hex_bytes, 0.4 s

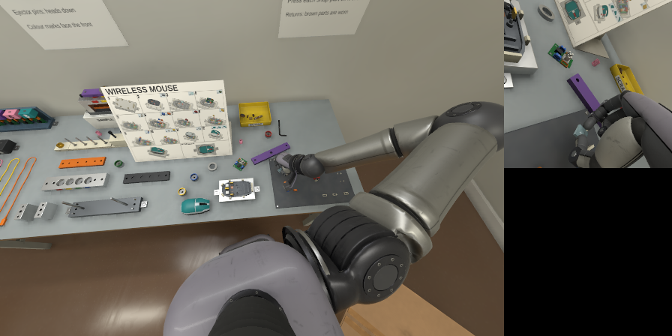R 111 639 310, 0 100 0, -57 0 83, 4, tips 14 26 90, 15 49 92, 6 37 55, -8 34 49. Base. Head -20 64. Camera 685, 0 90 45, 100 0 0

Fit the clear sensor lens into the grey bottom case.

C888BA7BF80180BB8AFEB800800800800800800800800800800800800800800800800800
